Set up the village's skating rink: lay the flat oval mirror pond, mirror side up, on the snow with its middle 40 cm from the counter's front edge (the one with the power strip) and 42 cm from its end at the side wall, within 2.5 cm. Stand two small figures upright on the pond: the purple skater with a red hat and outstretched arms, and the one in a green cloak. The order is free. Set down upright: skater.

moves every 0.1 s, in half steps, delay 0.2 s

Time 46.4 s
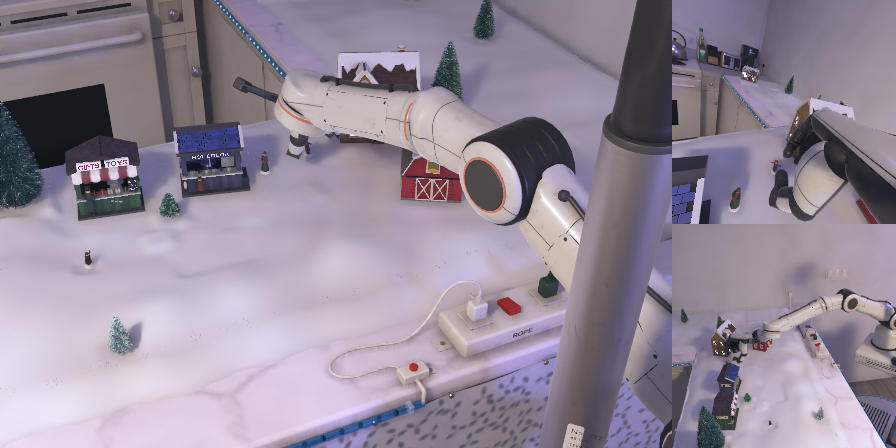C535 R484692586479590539542472586012t524543655i525590656m509561606r486557594l470556585e550623449

R502520533
R502526524
R502528512
R500522503
R500520500
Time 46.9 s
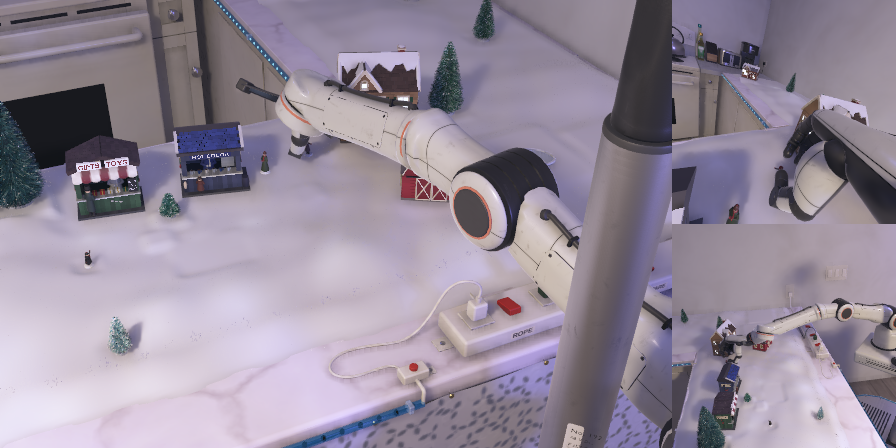C535 R484697594480590538542473587012t524543655i525590656m509561606r486557594l470556585e548637455

R502518499
R502514499
R502504499
hold
hold
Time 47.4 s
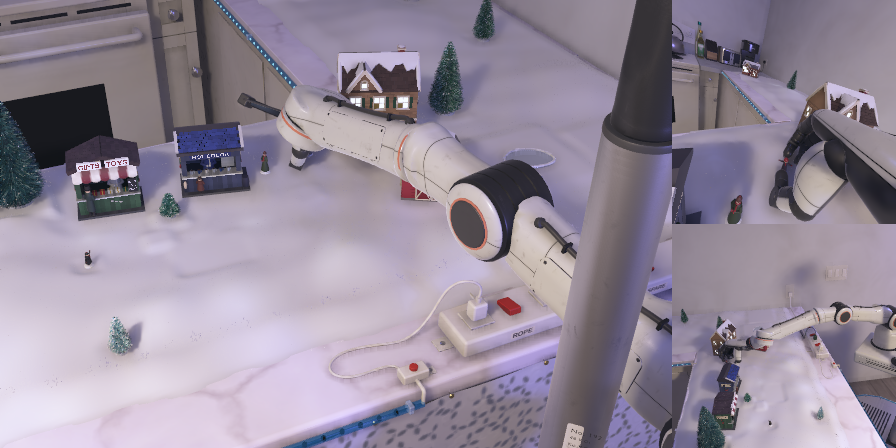C535 R484703595479590539542473586012t524543655i525590656m509561606r486557594l470556585e548641456

Rt500505500i500495500
hold
Rt500505500i500495500
Rt500503500i501495500
Ri501495500
Rt500503500i501495500
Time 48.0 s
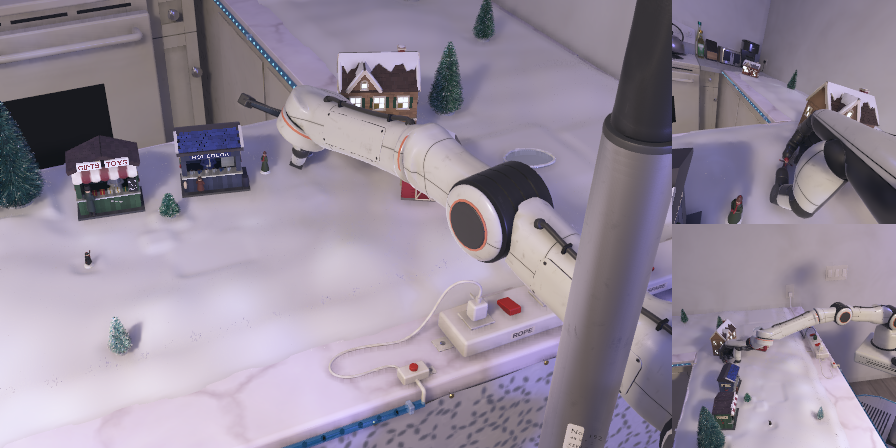C535 R484703595479590539542473586005t525547655i525586657m509561605r486557594l470556585e548641456

Rt499504500i500495500
Ri500495500
Rt500504500i501495500
Rt500501499i500498499m500501499r500500499
Rt501503497i501497497m500500496r500500496l500500497
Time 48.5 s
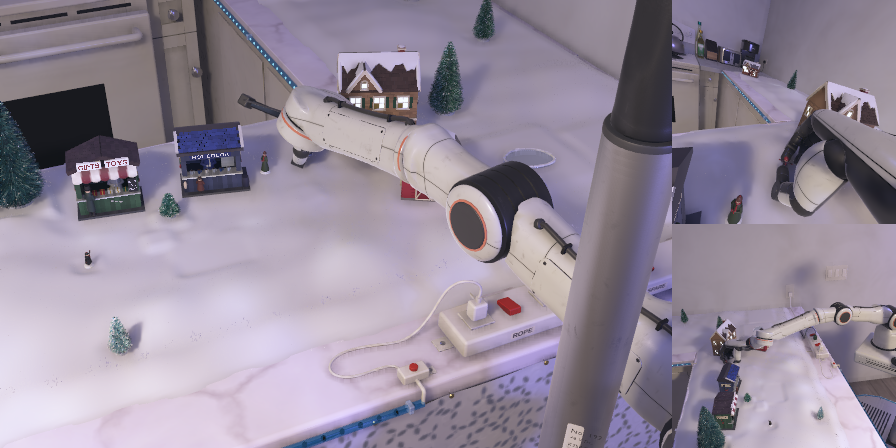C535 R484703595479590539542473586000t524551655i526579657m509561605r486557594l470555585e548641456

Rm500499495l501500496
Rt501505498i501496498m500500495r500500496
Ri500497499m500500495r500500496l501501496
Rm500500496r500500496
Rm500500496r500501496l500501497
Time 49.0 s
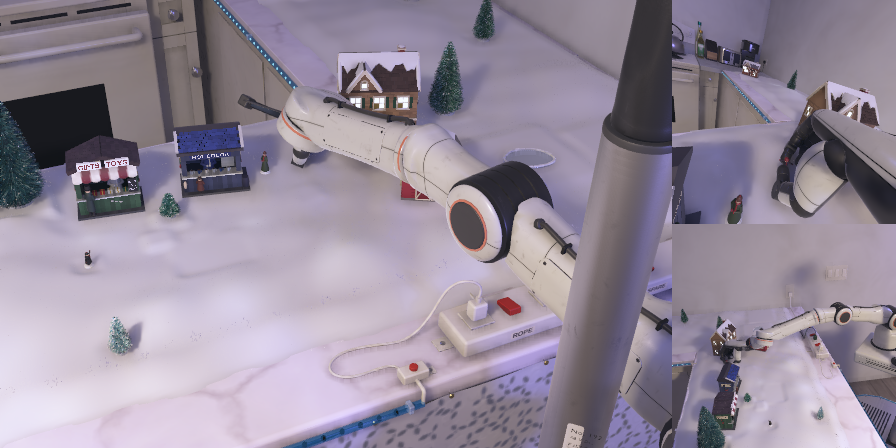C535 R484704595479590539542473586000t524551654i527577656m509561600r486557590l470556581e548641456

Rm500500496r500501496l500501497
hold
Rm500501497r499501497l500501498
R502496496
Rm500502499r499502498l500501499
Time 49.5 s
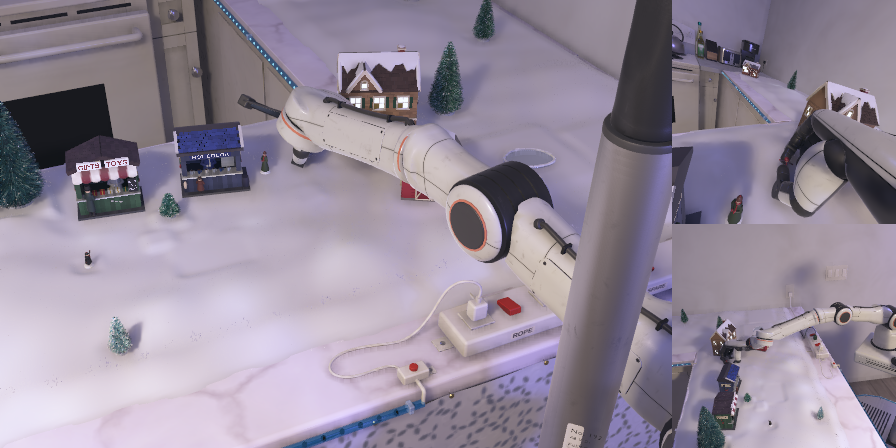C535 R484704595479590539542472586000t524552654i526577656m509561593r486558583l470558575e548641456

hold
R502496496
hold
R502494496
R502486496
R502478496
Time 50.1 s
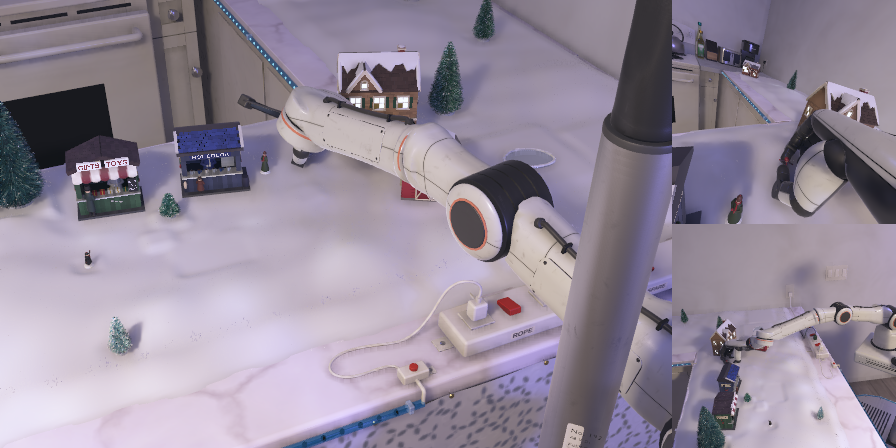C535 R484703595479590539542472586000t524552654i526577656m509564592r485560581l469559574e548641456

R502470496
R502468496
R502476496
hold
hold
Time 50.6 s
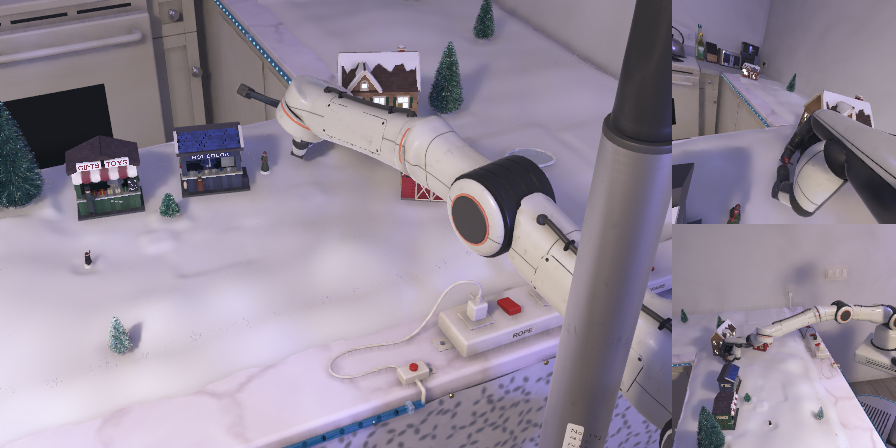C535 R484698595479590539542472586000t524552654i526577656m509564592r485560581l469559574e548638455

hold
hold
R499476477
R496454456
R506432442
R523432441
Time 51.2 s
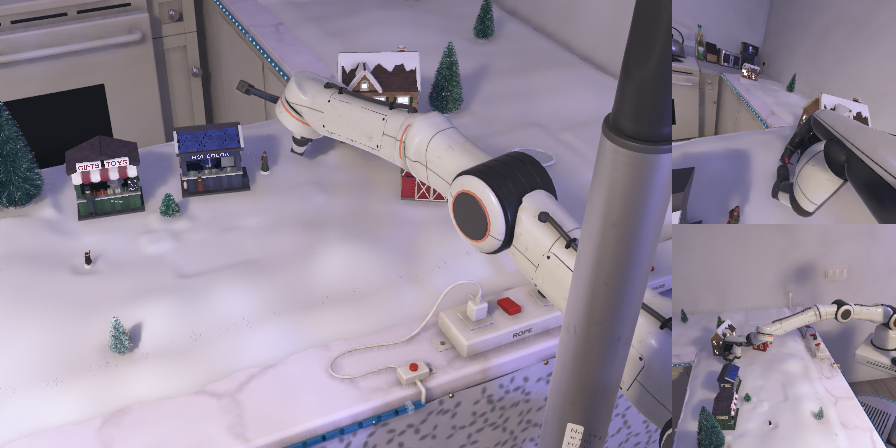C535 R484696593479590539542473586000t524552654i526577656m509564592r485560581l469559574e548635454

R548432448
R570436459
R587444473
R594454483
R597462491496504501500
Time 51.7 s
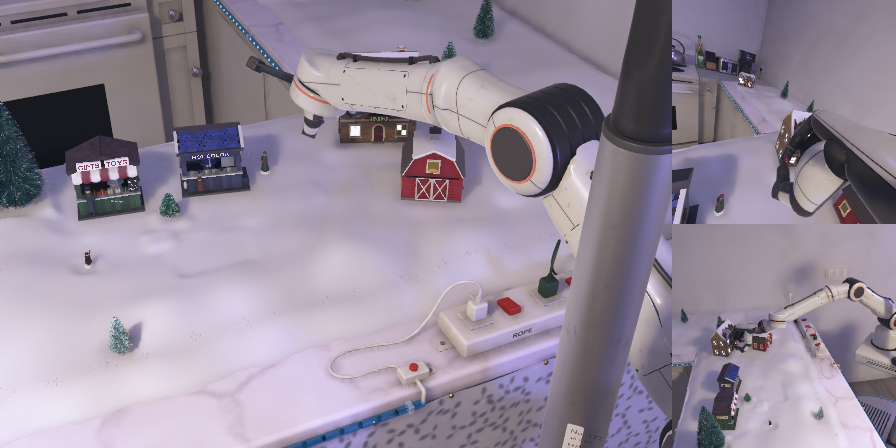C535 R492678580479589540542471586000t524552654i526577656m509564592r485560581l469559574e556607442

R601462495494508502500
R601464498493510501500
R601466498491514502500
R602466497491516505500
R600468497491516505500
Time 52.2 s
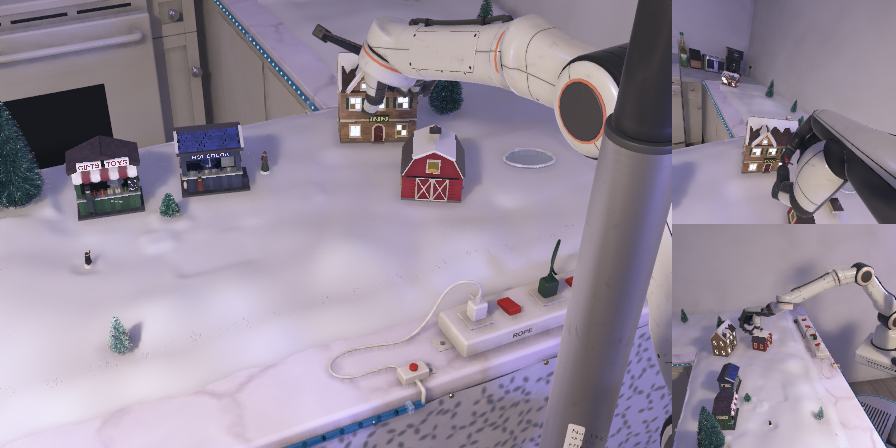C535 R518667578479590538547475585000t524552654i526577656m509564592r485560581l469559574e570593435

R602474500491518505500
R602484502490518503500
R603498507490516503500
R600512509493514504500
R591534511497510503500
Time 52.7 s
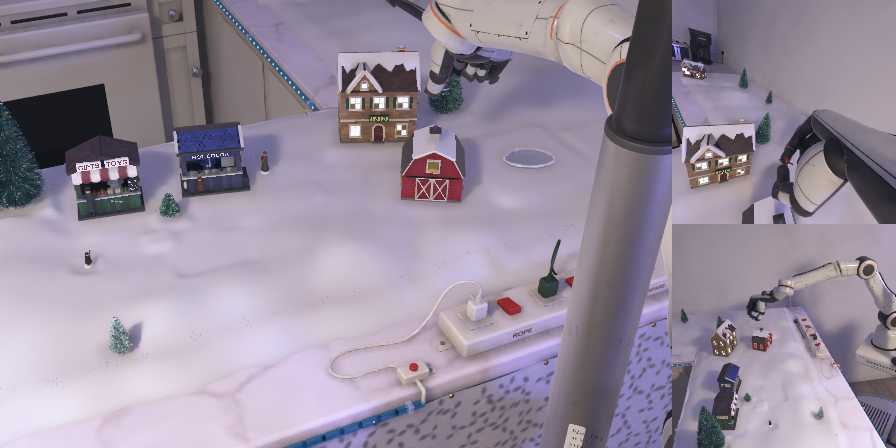C535 R546661578480592534560484578000t524552654i526577656m509564592r485560581l469559574e580588432

R580554513497508500500
R568572518
R555580519500502500500
R546580516
R536570514
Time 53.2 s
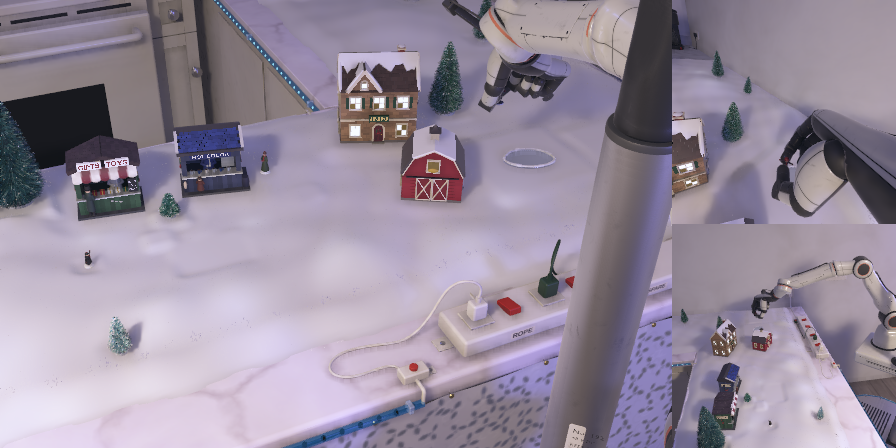C535 R569672582481593531567489573000t524552654i526577656m509564592r485560581l469559574e586590437

R526560509
R521550506
R515542503
R510532502
R506526500
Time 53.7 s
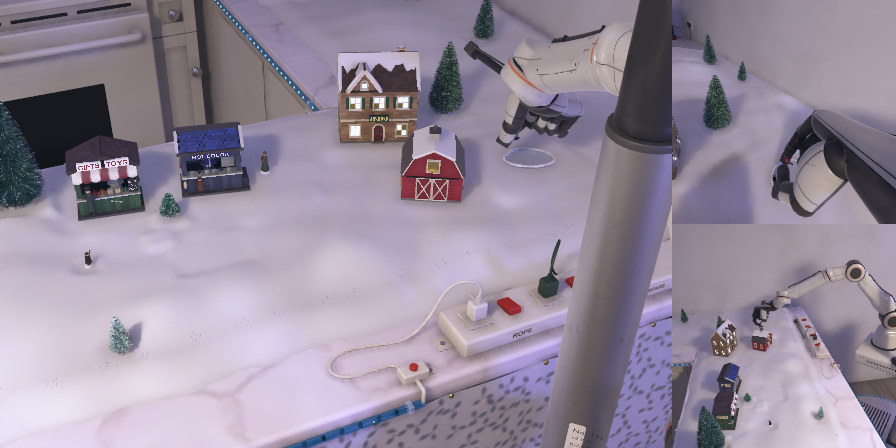C535 R578692586480593531567490573000t524552654i526577656m509564592r485560581l469559574e588596445

R504520499
R503516497
R502514499
R502510499
R500508497
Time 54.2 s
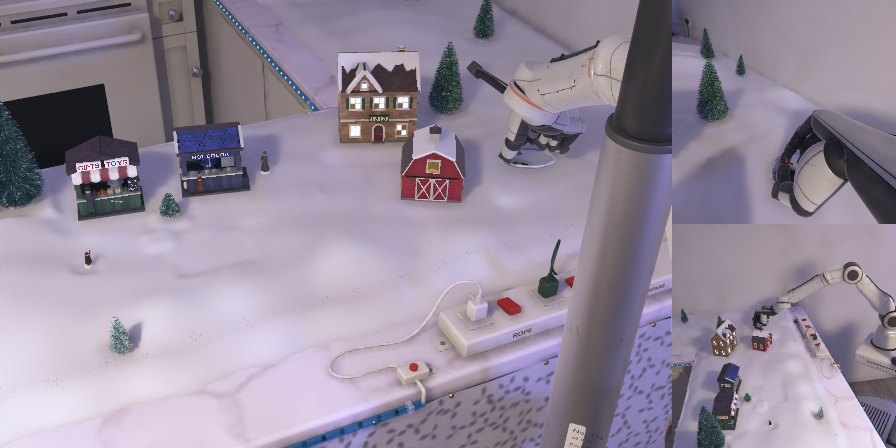C535 R580699587481593532567489573000t524552654i526577656m509564592r485560581l469559574e588599447

hold
hold
hold
R502498499t500502500i500498500
R502496499t500499500i500499500
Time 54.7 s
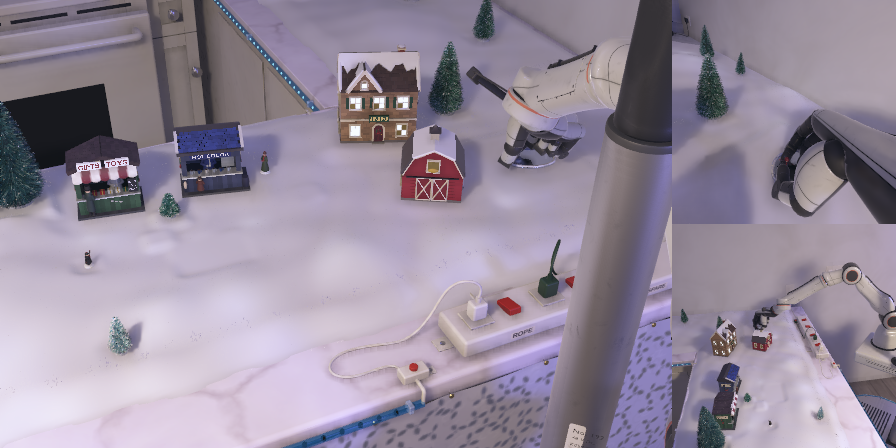C535 R580701587481593532567489573000t524552654i526577656m509564592r485560581l469559574e588599448

Ri500501500
Rt500498500i500502500
Rt500498500i500503500
Rt500497500i499503500
Rt500494500i499508500m500500503r500498503l500499502
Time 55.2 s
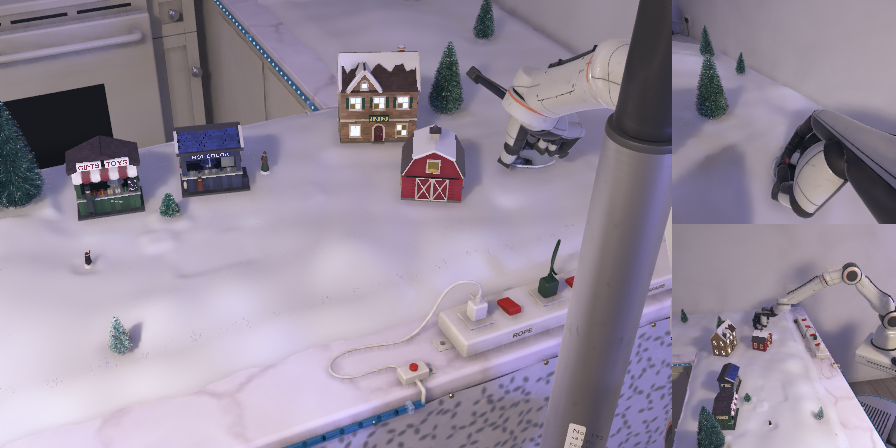C535 R580701587481593532567489573000t524550654i526579657m509564592r485560581l469559574e588599448

R502496496t500496500r500498506
Ri499505500m500497507r500499505l501497505
Rm499498510r500500503l501499504
R500496497i500501500m499500508r500500503
R500486497m500500503r500500503l500500502
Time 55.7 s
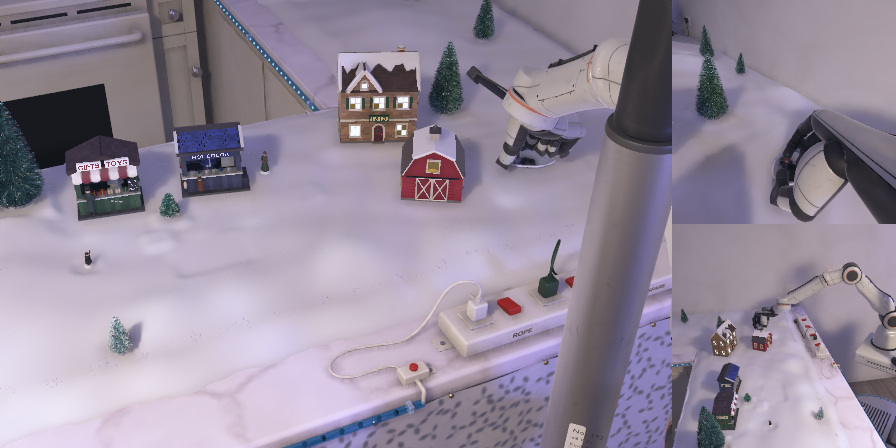C535 R580701587481593532567489573009t524545654i525588657m509561598r486558587l469556578e588599448

R500474497m500500503r500500503l500500502
R502464499m500500502r500500503l500500502
R500458497t500498500i499502500r500500503l501500502
R491444492l501500502
R480432486i500501500r500499502
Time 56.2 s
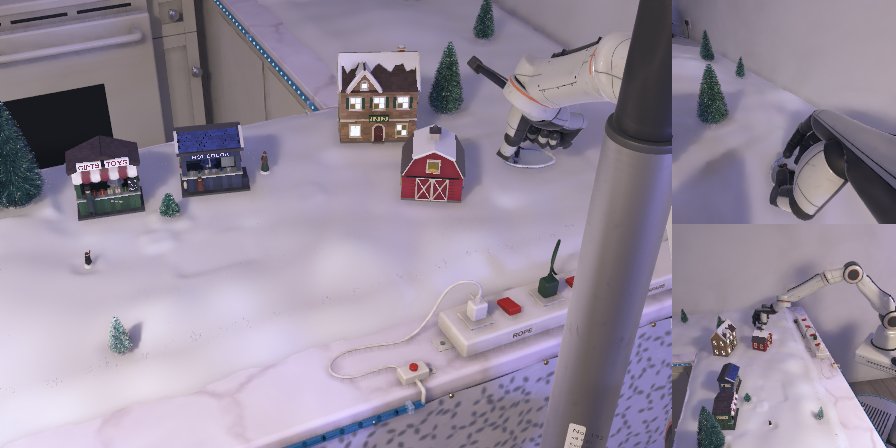C535 R580695587481593532567489573009t524545654i525589657m509561605r486558592l469556582e588598447

R469420479l501499501
R461416473l501499501
R448420473500496500500
R440428475499490498500
R424442478499484498500
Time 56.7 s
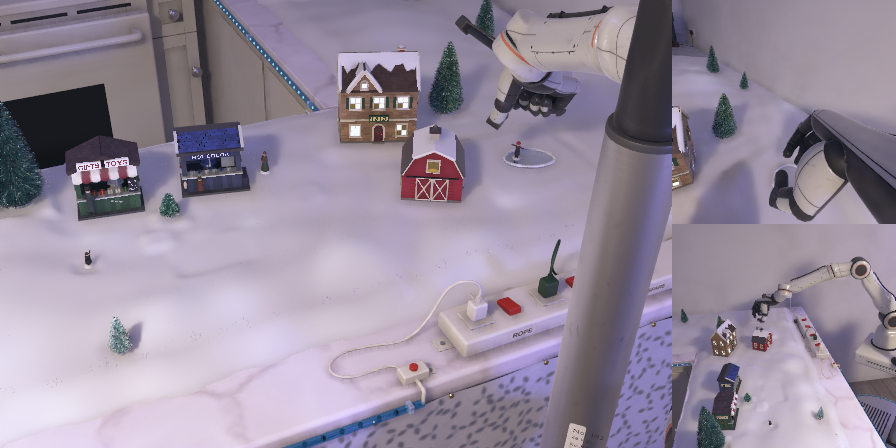C535 R572676583481593532567489573012t524543654i525591657m509562605r486557594l470555584e587591439

R413460482499480498500
R405478487500474500500
R403488491500470500500
R404498492499468498500
R403504494500468500500
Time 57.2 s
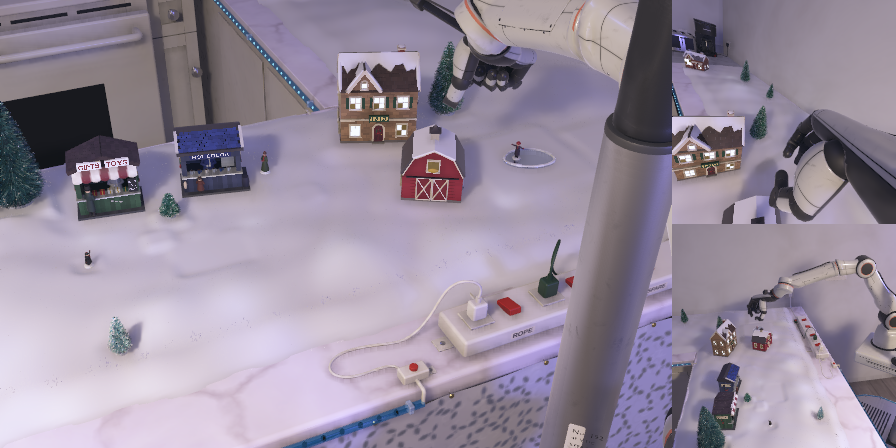C535 R549665578477593528553488584012t524543654i525591657m509562605r486557594l470555584e583588433

R402510497500466500500
R407514498500464500500
R407518498500464500500
R408522500501466502500
R406526501501468502500
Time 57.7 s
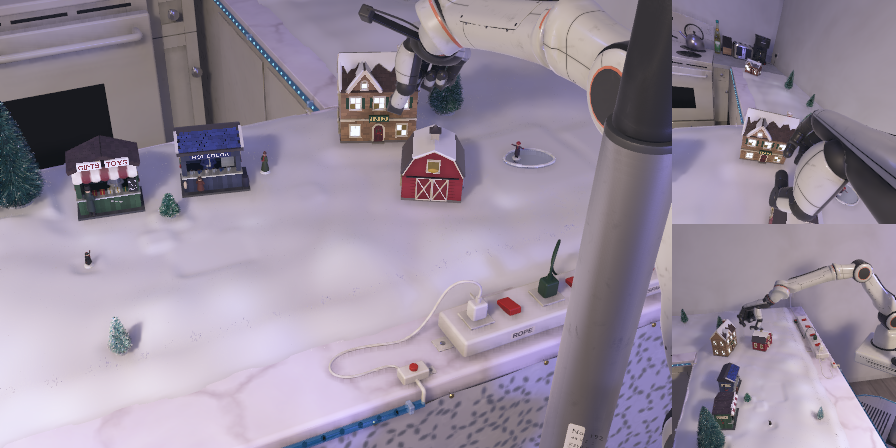C535 R521668577472594518523488596012t524543654i525591657m509562605r486557594l470555584e577592437

R408530503501468502500
R409536504501470502500
R410538506501474502500
R410542506501478502500
R413544506501482502500
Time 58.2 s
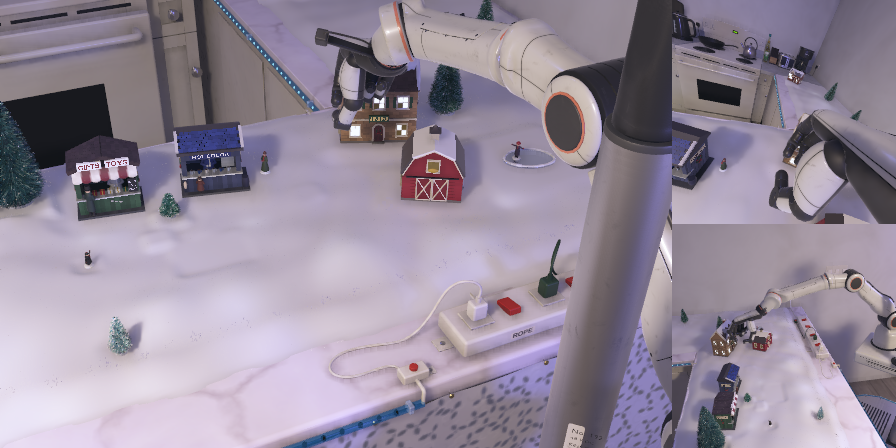C535 R495676577469595509494488599012t524543654i525591657m509562605r486557594l470555584e569603446

R422544504
R433538505
R444532503503500503500
R457526502
R474514501
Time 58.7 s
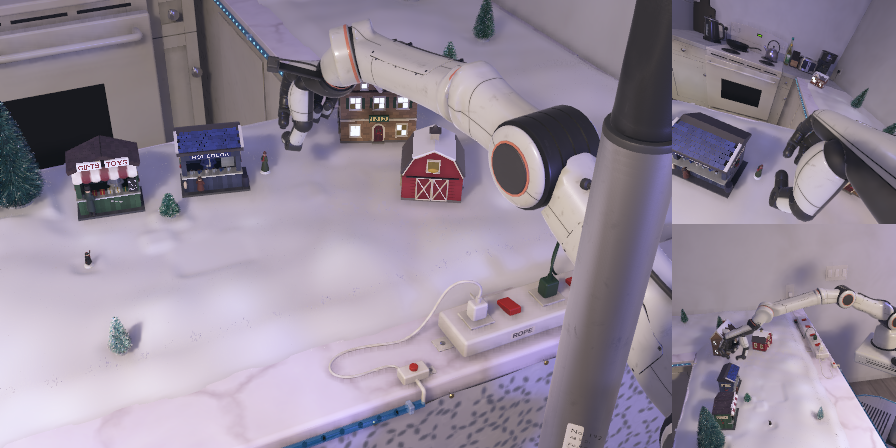C535 R474688579469595506483489598012t524543654i525591657m509562605r486557594l470555584e558621454

hold
hold
hold
hold
hold
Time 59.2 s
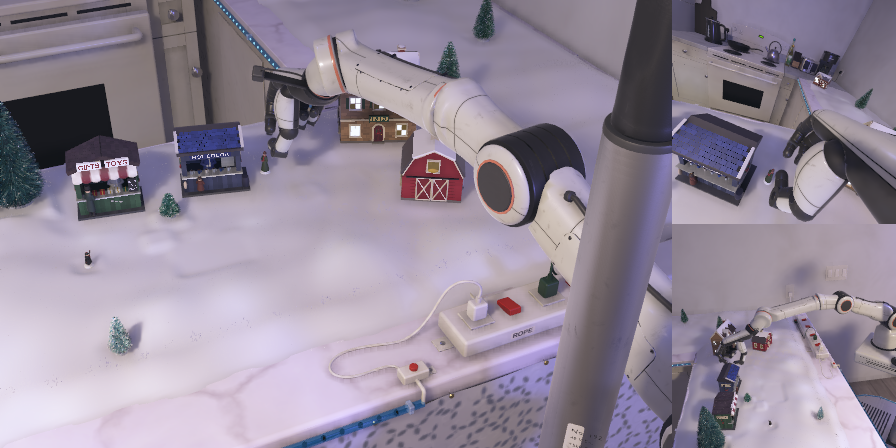C535 R469690579468595506483488598012t524543654i525591657m509562605r486557594l470555584e555628455

R492510497
R482522494
R484532493
R490532495
R497530497
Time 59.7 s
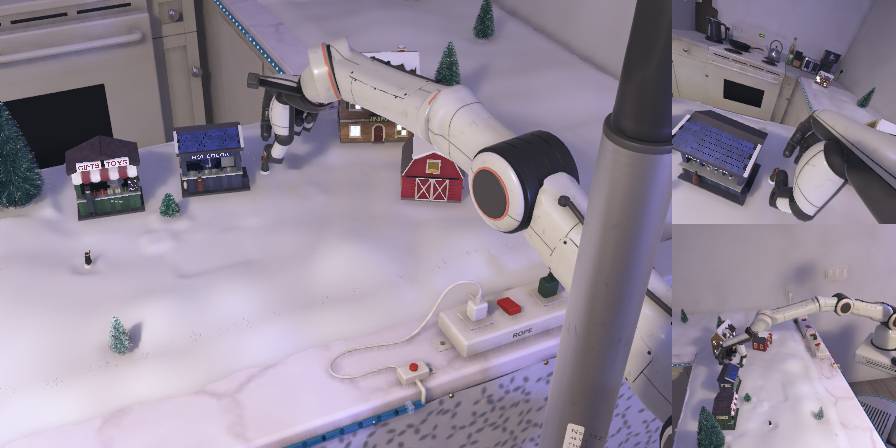C535 R466694579468595506483488598012t524543654i525591657m509562605r486557594l470555584e554631456

R499526496
R500518497
R500514497
hold
hold
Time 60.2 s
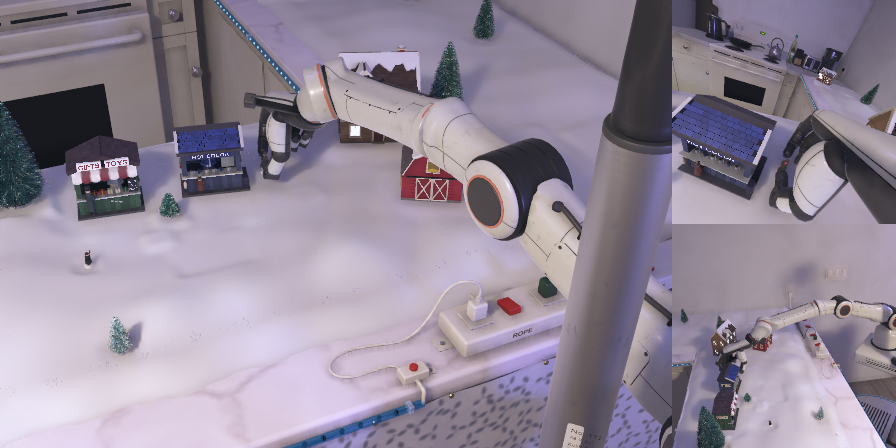C535 R465702579468594506483488598012t524543654i525591657m509562605r486557594l470555584e552634456

hold
hold
Rt500503500i500497499
Rt500505500i500495500
Ri500495500
Rt500503500i500495500
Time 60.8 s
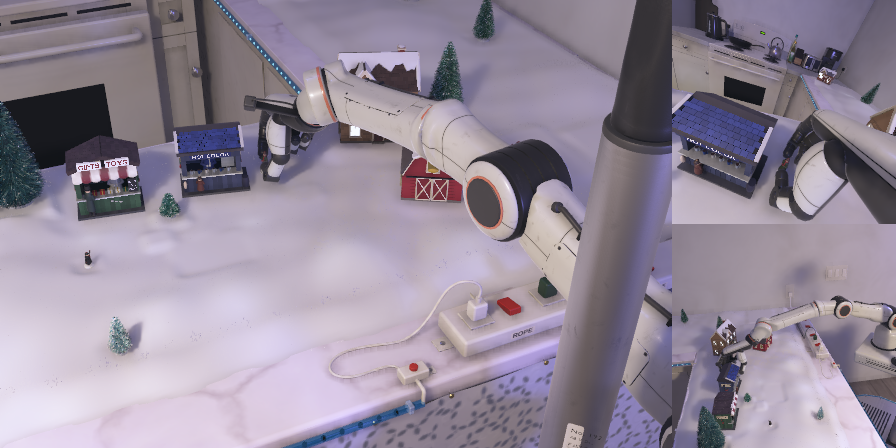C535 R465702579468594506484488598010t524544654i525589656m509561605r486557594l470555584e552634456

Ri501495500
Rt501502500i501495500
Rt500503500i500495500
Rt500504500i500494499
Rt500499500i500499499
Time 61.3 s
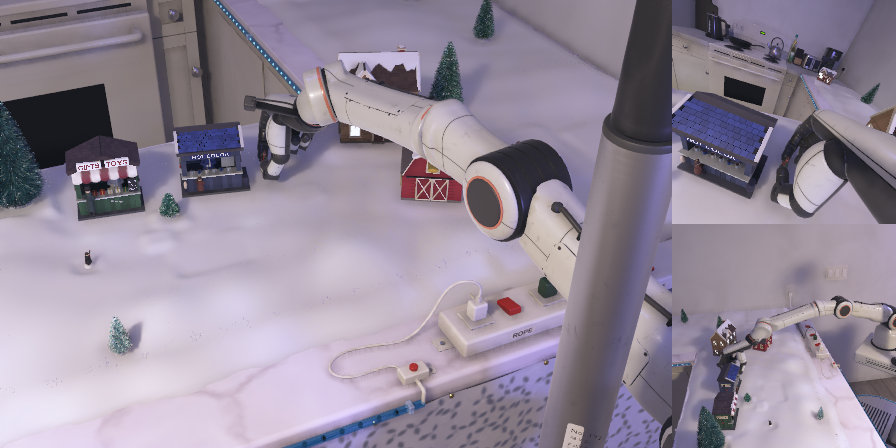C535 R465702579468594506484488598002t524549654i526582657m509561605r486557594l470555584e552634456

Rt501501499i501497498m500500499r500501498l500500499
Rt501503498i501497498m500500495r500500496l500500496
Rr500500496l501500496
Rt500504499i500497499m500500495r500500496l501501496
Rm500500496r500500496l501501496
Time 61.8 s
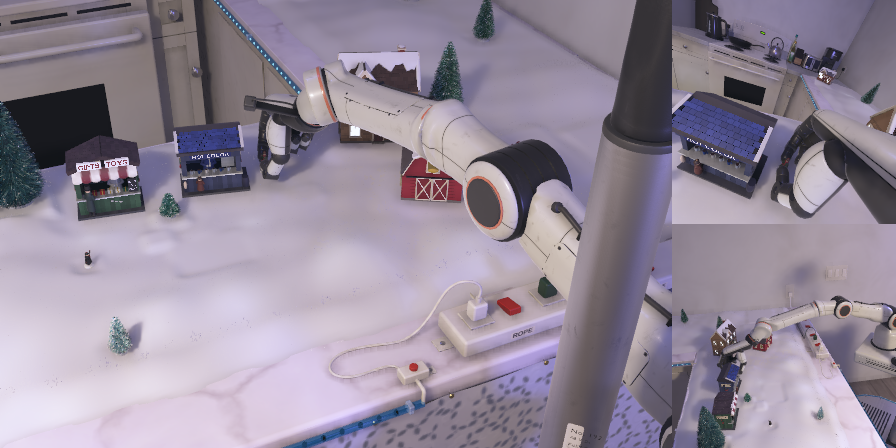C535 R465702579468594506484488598000t525549654i526580656m509561602r486557591l470555582e552634456

Rm500500496r500501496
Rm500500496r500501496l500501497
R503488497m500500496r500501496l500501497
R503478497
R502468496t501504498m500501497r499502498l500501498
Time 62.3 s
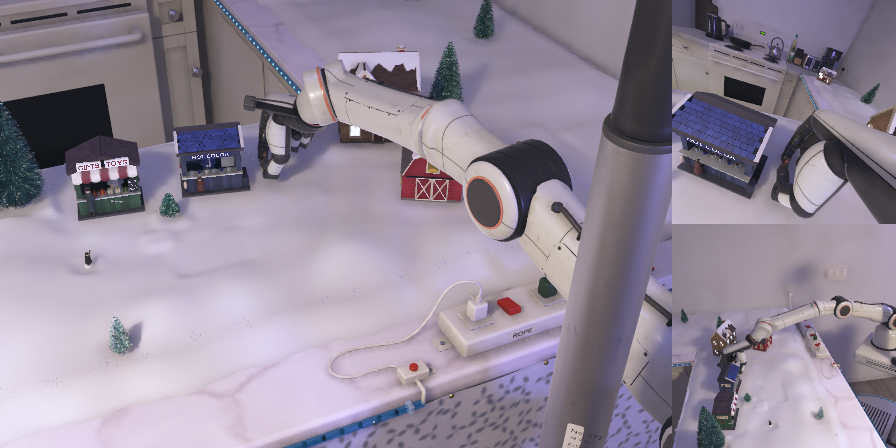C535 R465702579468594506484488598000t524550655i526580657m509562595r486557585l470557576e552634456

R502466496
R500476497
Rm500501500r500501499
hold
hold
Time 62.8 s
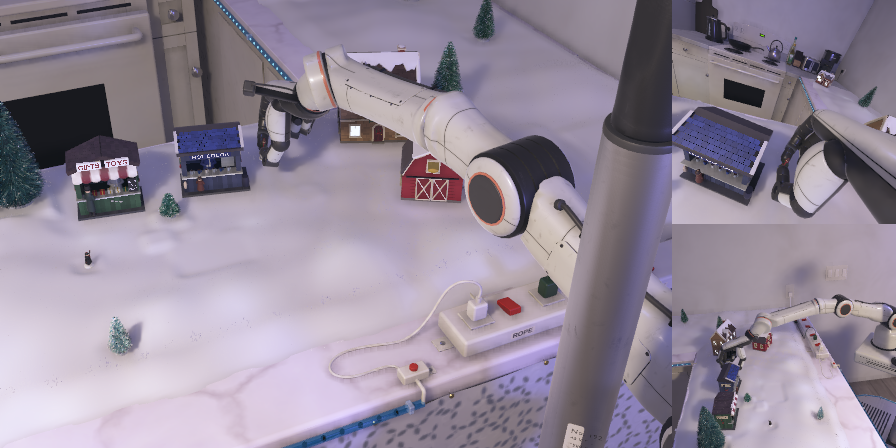C535 R465696579468594506484488598000t524550654i526580657m509563591r486559582l469558574e553632456

R529480497
R557464496
R580448498
R585446495
R591444496
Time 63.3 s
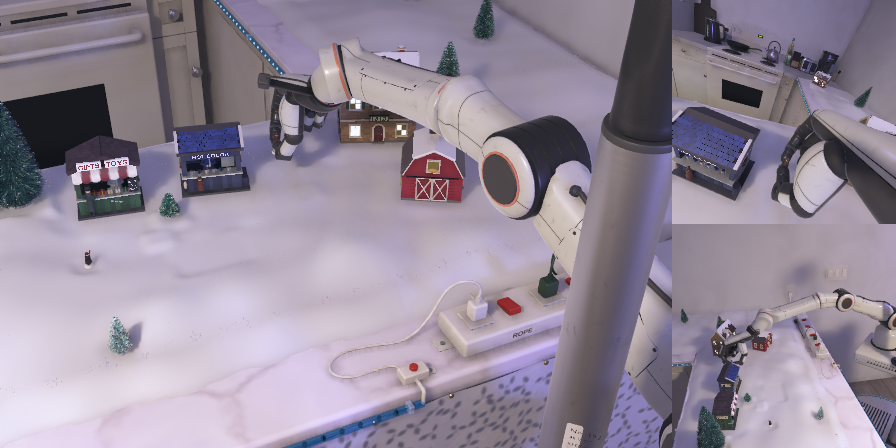C535 R473692579468594507484487598000t524550654i526580657m509563591r486560582l469558574e556625455

R592442497
R595442498
R594446496497500500500
R598450498496504498500
R599456499496508498500
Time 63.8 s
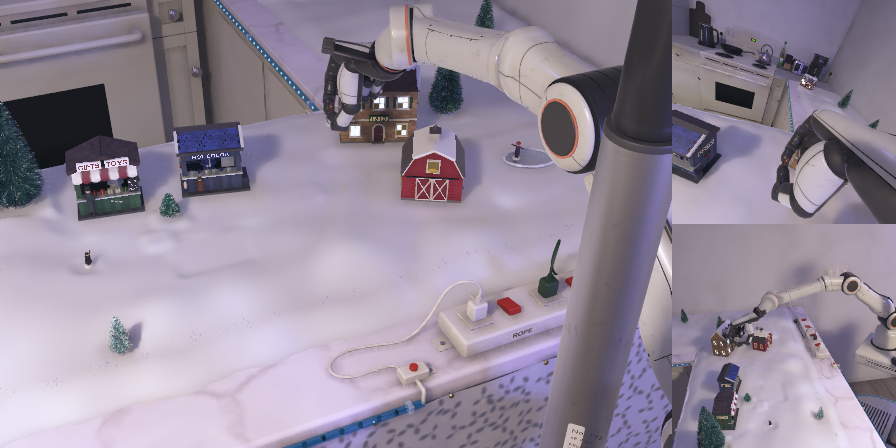C535 R498677579467594507484487598000t524550654i526580657m509563591r486560582l469558574e569607449

R605464503494512500500
R608474503494512500500
R606482504496512498500
R607490506494514500500
R607500506494516500500
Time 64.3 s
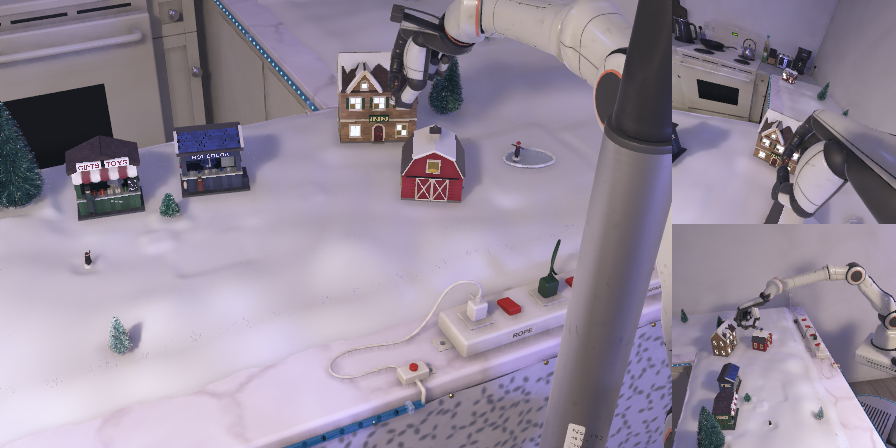C535 R526668580468594507493490599000t524550654i526580657m509563591r486560582l469558574e581597444

R607506508496516498500
R607512508495516497500
R606518510494516500500
R603522510494514500500
R603524510496514498500
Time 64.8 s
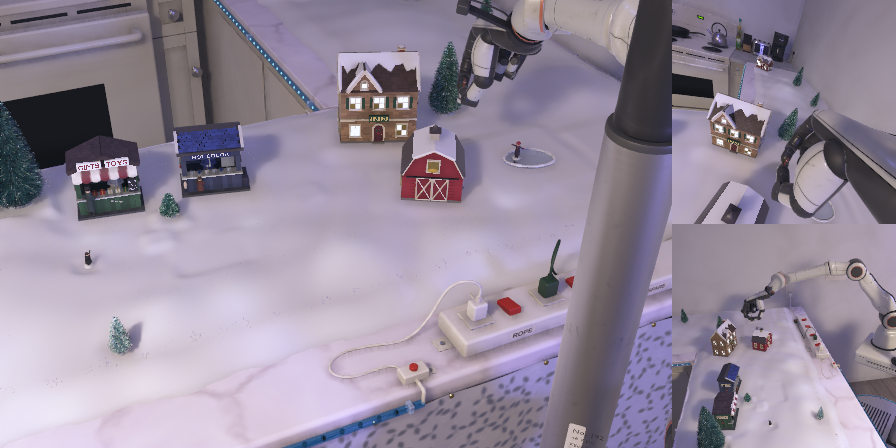C535 R555669583469595508508494600000t524550654i526580657m509563591r486560582l469558574e590594443

R601530511497514497500
R597536509499512498500
R583548508497508500500
R565560505499506498500
R538562502
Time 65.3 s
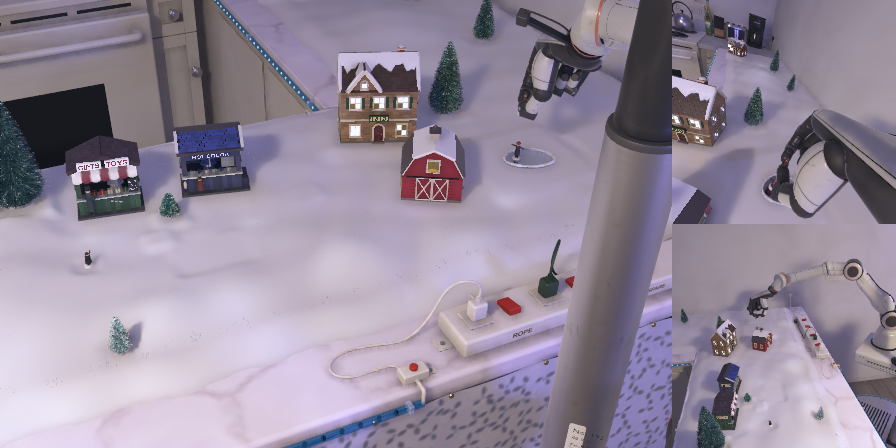C535 R582678587469595508520498598000t524550654i526580657m509563591r486560582l469558574e598597446

R519558497
R506548498500502500500
R503540497
R503530497
R503522497502500499500
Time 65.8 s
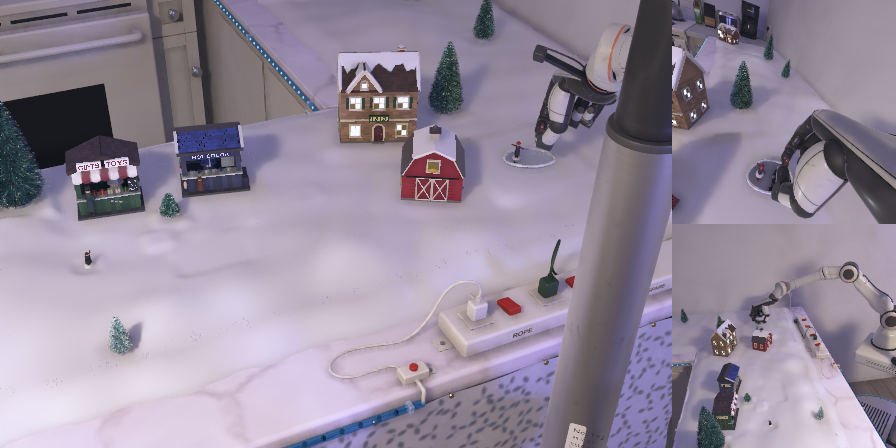C535 R589694588470595508522499598000t524550654i526580657m509563591r486560582l469558574e601601450

R503518497
R500516497
R500512497
R500508497
R502508496
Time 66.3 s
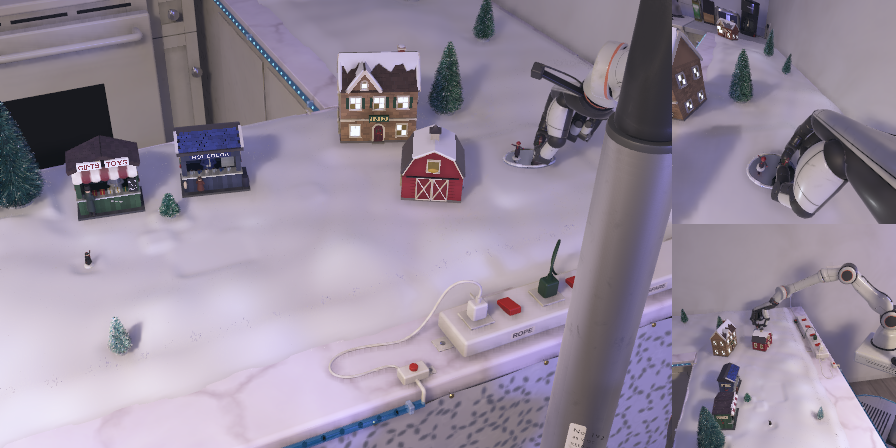C535 R590700588470595508522498598000t524550654i526580657m509563591r486560582l469558574e601603452

hold
hold
hold
hold
hold
hold
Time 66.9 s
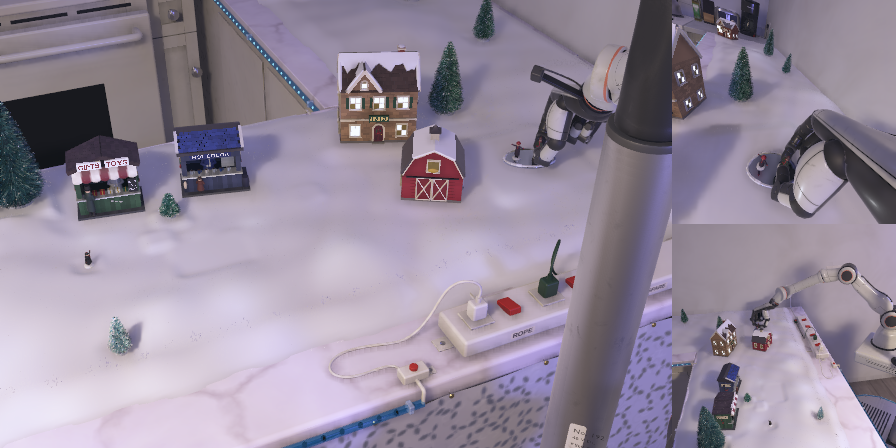C535 R590701588470595509522498598000t525550654i526580657m509563591r486560582l469558574e602603452

hold
R500498497t501502499i501498499
R500496497t500501500i500499500
Rt500499500i500501500
Rt500498500i500502500
Rt500498500i500502500
Rt500497500i499503500
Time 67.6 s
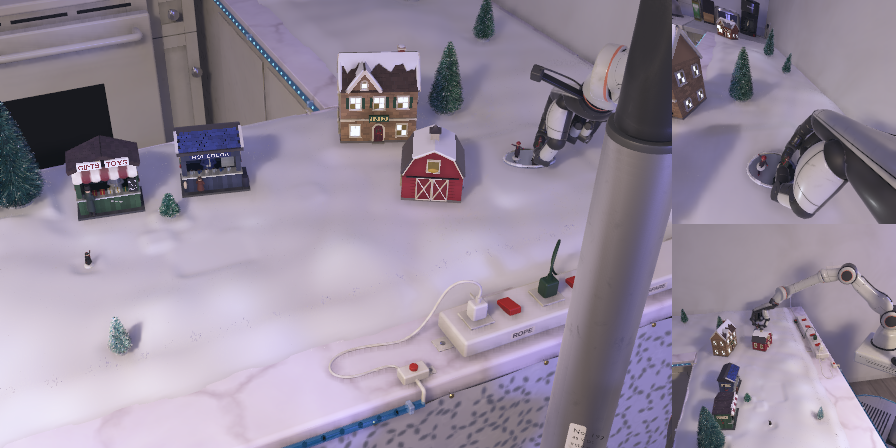C535 R590701588470595508522498598002t525549654i526581657m509563591r486560582l469558574e601603452

Rt500496500i499506500m500499503r500499503l500499502
Rt500498500m500499508r500500505
Rm500500509r500499506l501498507
R500494497m500500508r500500505
R500482497m500499505
R502468496m500500503r500500503l500500502
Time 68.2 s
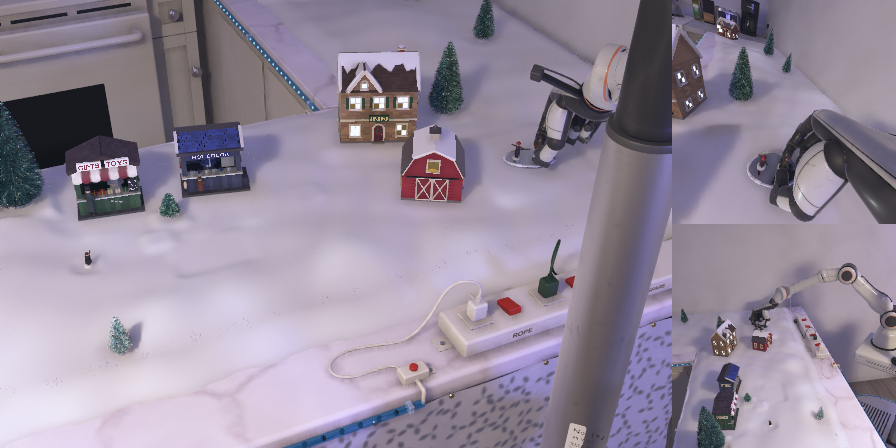C535 R590701588470595508522498598009t525545654i525588657m509562599r486559587l469557577e601603452

R502454496m500500502r500500503l500500503
R503446492
R503438476r500499502l501500502
R504434455t500497500i500502499
R503436429t499492500i499508499m499500501r500499501
